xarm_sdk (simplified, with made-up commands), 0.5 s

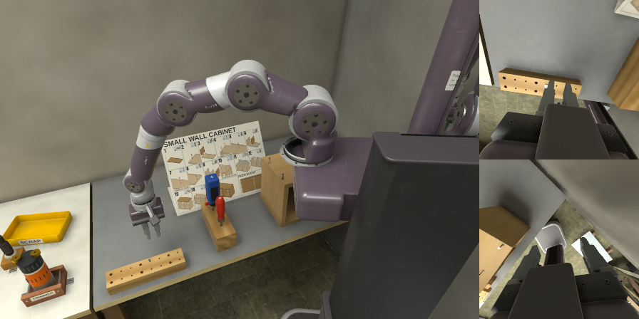R 380 -273 1122, -1 0 -100, -20 -98 0, 80. L 51 641 921, 0 -1 -100, 46 -89 1, 20. Base. Camera -573 293 1659, 82 8 -57, 9 -100 -2
right.set_servo_cartesian([379.7, -273.0, 1122.5, -180.0, 0.4, -11.7])
right.set_gripper_position(725)
left.set_servo_cartesian([50.9, 640.9, 920.8, 179.6, 0.0, 27.5])
left.set_gripper_position(181)
base.move(0.0, 0.0, 0.0)

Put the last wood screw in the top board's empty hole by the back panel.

right.set_servo_cartesian([379.3, -273.1, 1122.6, -179.9, 0.4, -11.7])
left.set_servo_cartesian([7.7, 650.7, 903.1, 180.3, 0.2, 27.5])
base.move(-0.1, 0.0, 0.0)
